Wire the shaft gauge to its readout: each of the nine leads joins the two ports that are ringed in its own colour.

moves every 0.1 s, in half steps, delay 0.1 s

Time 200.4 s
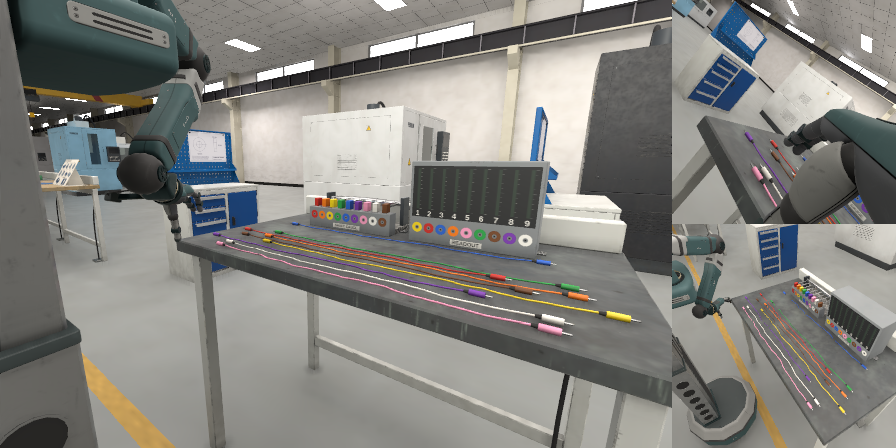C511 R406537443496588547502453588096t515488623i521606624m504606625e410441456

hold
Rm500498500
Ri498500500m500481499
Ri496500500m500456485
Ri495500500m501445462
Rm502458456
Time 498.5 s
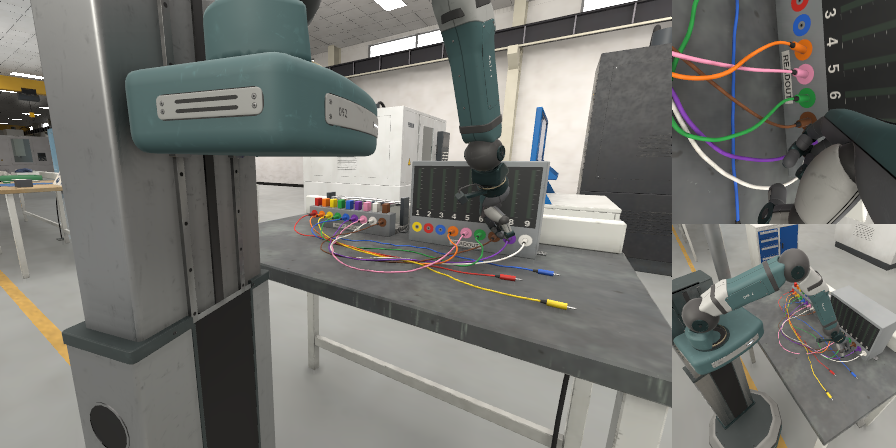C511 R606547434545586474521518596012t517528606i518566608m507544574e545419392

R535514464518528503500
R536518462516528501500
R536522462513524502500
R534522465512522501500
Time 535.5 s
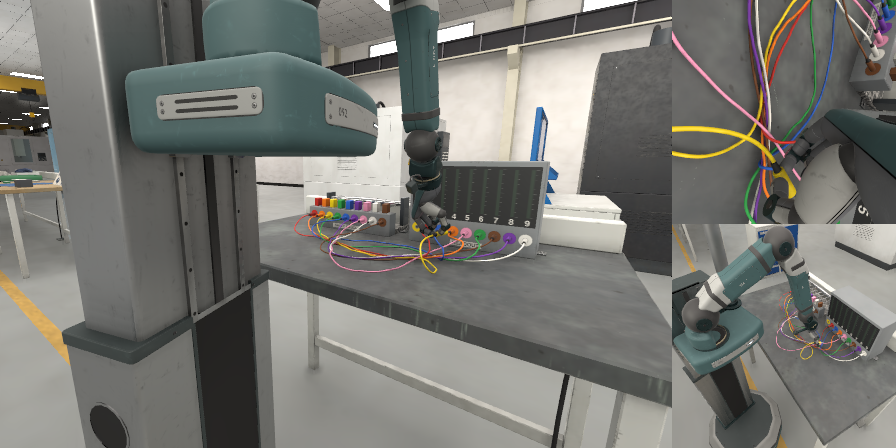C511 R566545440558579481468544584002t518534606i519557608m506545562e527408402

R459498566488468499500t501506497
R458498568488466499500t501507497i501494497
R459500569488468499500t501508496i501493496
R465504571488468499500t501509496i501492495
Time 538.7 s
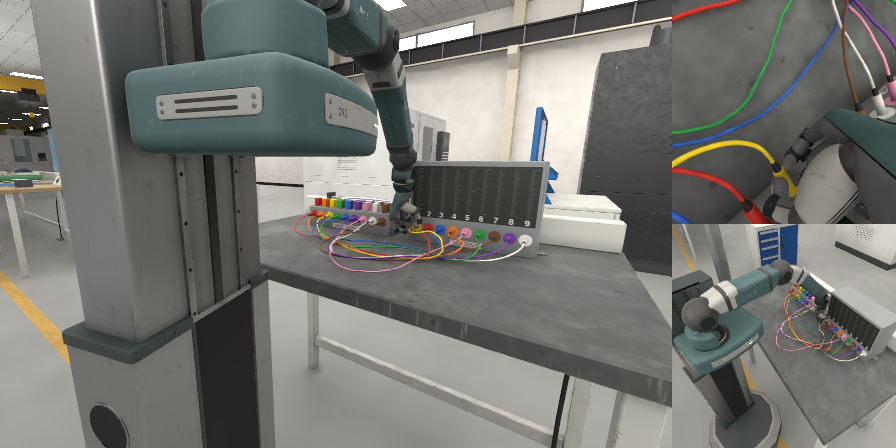C511 R563554491565576496433559545001t518535606i520556607m506544563e520442420

R500498500t501512494i501489493m500501499
Rt501515492i500488492
R502498504t501513493i502488492
R504498505t502516491i503486490
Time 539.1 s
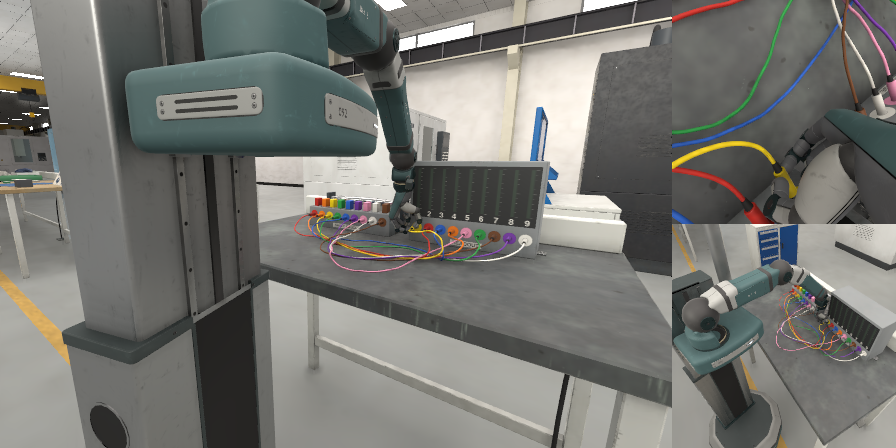C511 R563554491565576496433559545001t518535606i519556608m506546563e520442420

R505498506t502518490i503484488
R505500506t503520488i503482486
R505500506t503522486i504480484
R505498506t503524484i505478482
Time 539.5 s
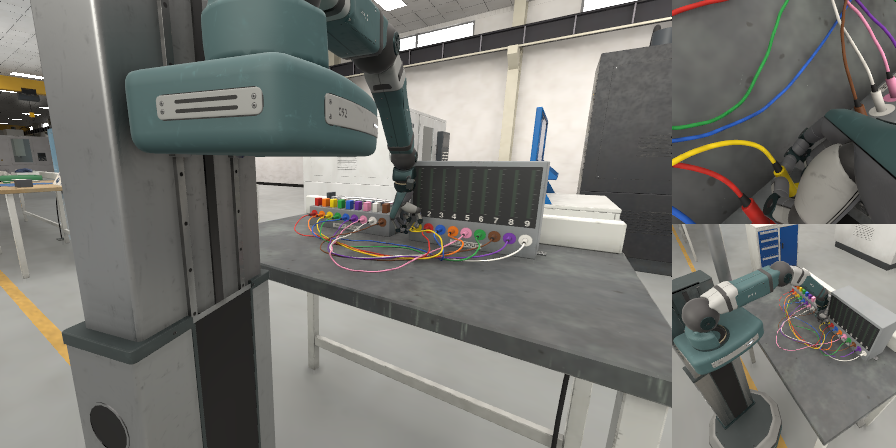C511 R564554492565576496433559545001t518535606i519556607m506546562e520443420

R504496505
hold
hold
R504496508
R508496510
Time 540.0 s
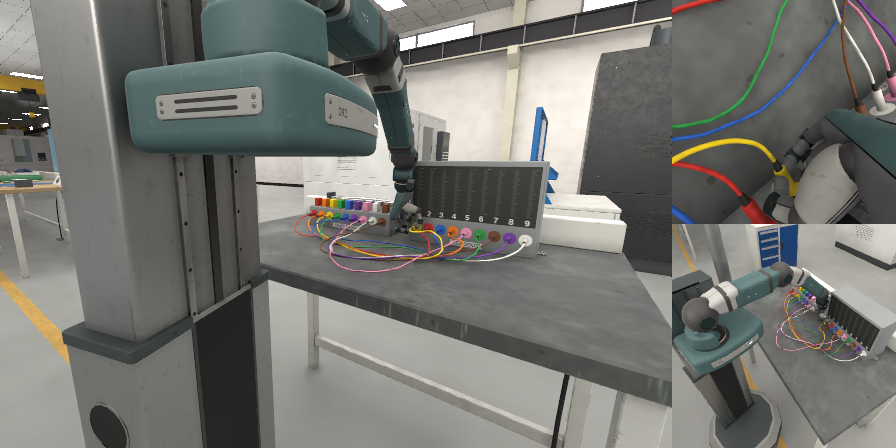C511 R564554492565576496433559545000t518536606i519556608m506546562e520444420

R510494514
R511494515
R511494515
R511492515
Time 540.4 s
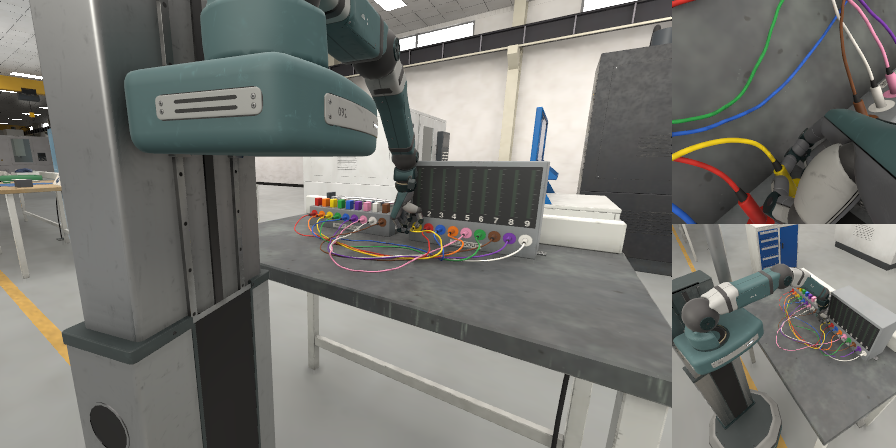C511 R565554493565576496433560544000t519536606i519556608m506546562e520446420

R513490516
R513488516
R514490515
R515492513
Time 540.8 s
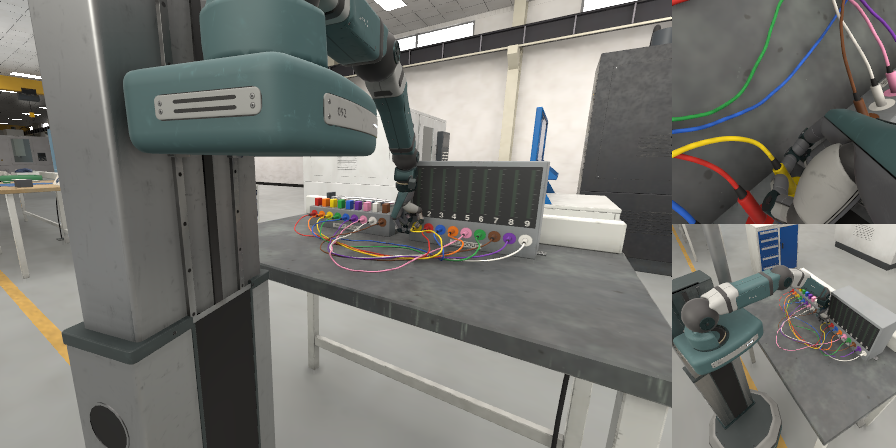C511 R566554493565576495433560544000t520536605i519557608m506546562e520447420

R513496516
R510498517503502500500
R507494517
R505494518t500517490i503482488
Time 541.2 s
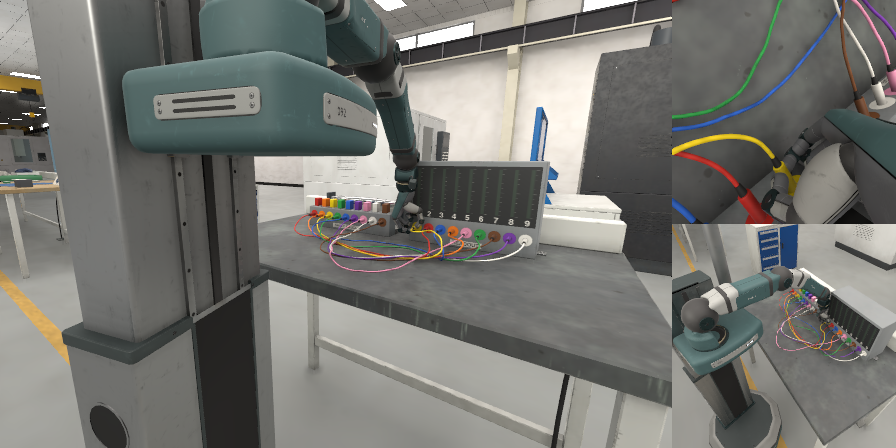C511 R566554494565576496433560544000t520537604i519557608m506546562e520448420

R502494511t500506497i501493497
R499496504t500499500i500501500
R497498500t499497500i499503500
Rt499496500i499505500
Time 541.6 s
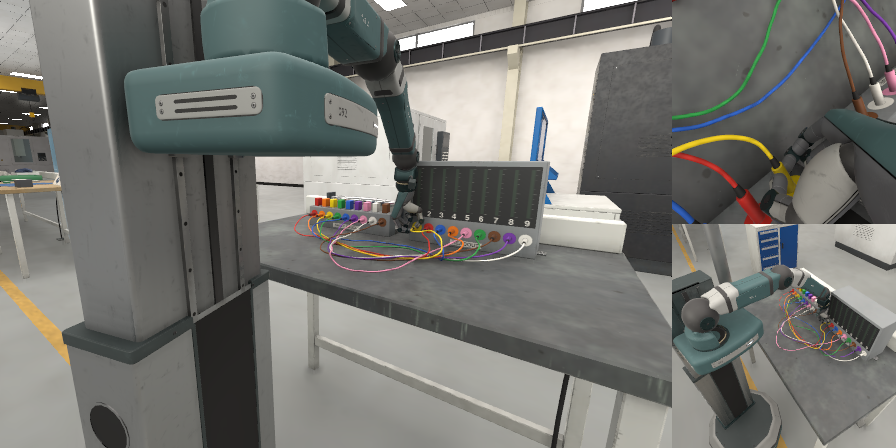C511 R566554494565576496433559545001t521535605i519557608m506546562e520446420

R497502498t498492500i499509499m500499505
Rt497492501i499507499m500499506
R500500497t497497501i499504500m500500506
Rm500500506
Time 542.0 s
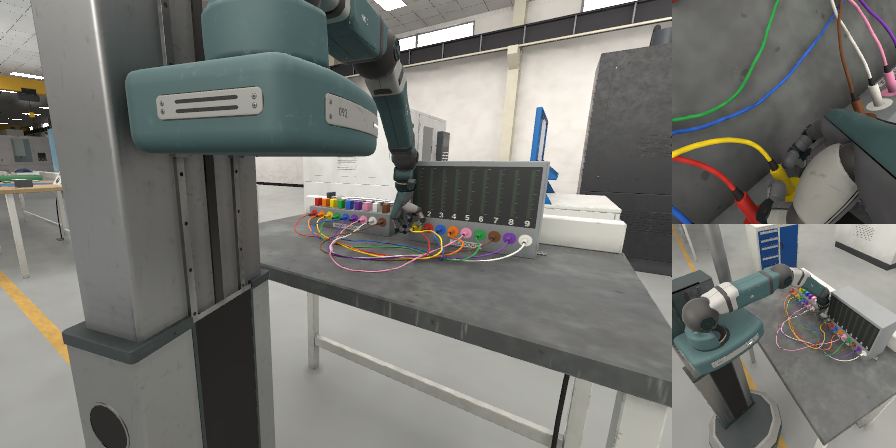C511 R565554494565576496433559545012t519528605i518565607m506544566e520446420

Rm500499505
Ri500499500m500499504
R497498498m500499503
R487486498500498500500
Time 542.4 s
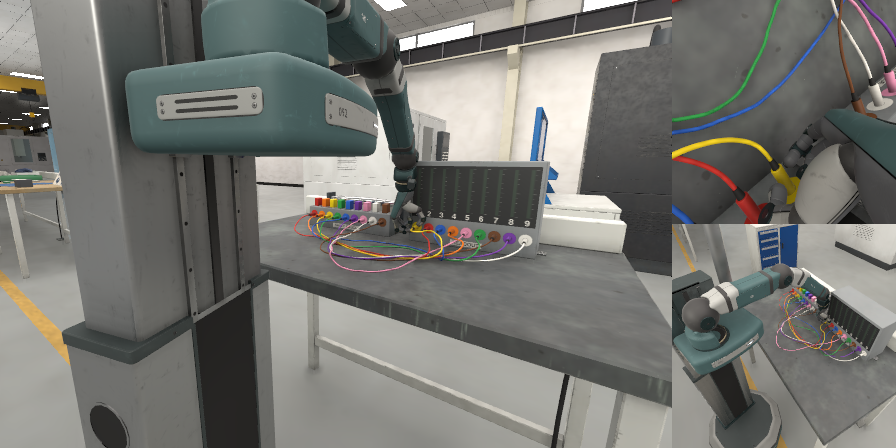C511 R565554494565576496433559545012t517528606i517566608m506544573e520446420

R476474496500496500500
R467466484500496500500
R462464474500496500500
R459458461
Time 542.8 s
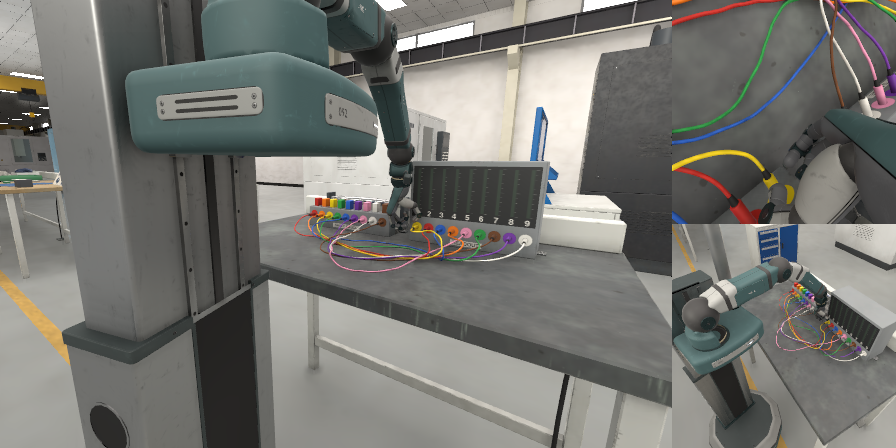C511 R561549492565576498432559544011t517528606i517566608m506543574e518437420

R454454451500498500500
R454450446499496502500
R458448444t499494501i499506500
R460448445499498502500t498485506i498517507
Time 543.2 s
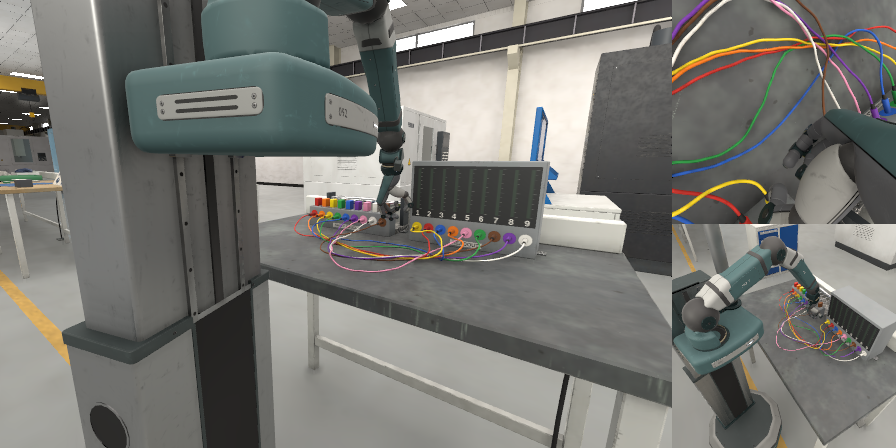C511 R551539482565576500431559542011t517528606i517566608m506543574e514418416

R460446445500496500500t498484508i498517508
R460444445t498488507i499512507
R462444447499498502500t499494504
R467452453497498500500t499497502
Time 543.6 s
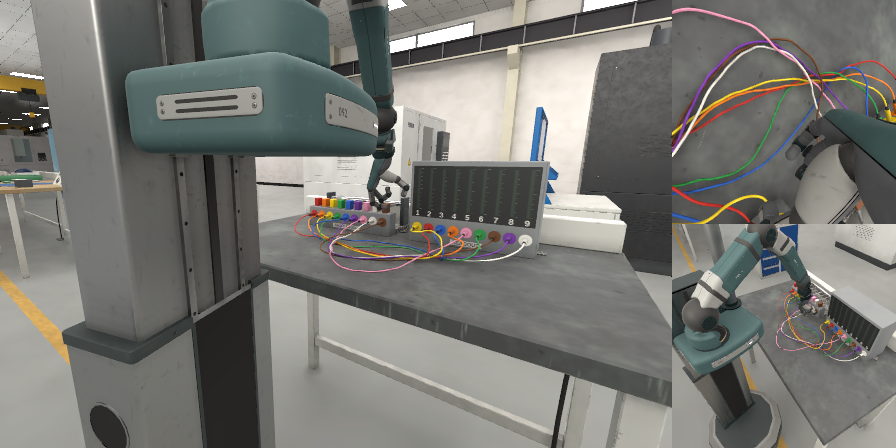C511 R542527470565576502430559541035t515513613i515583616m506543574e508401408

R471460461497498500500
R479468471t501499501
R485478480500498500500t501499500
R492490490
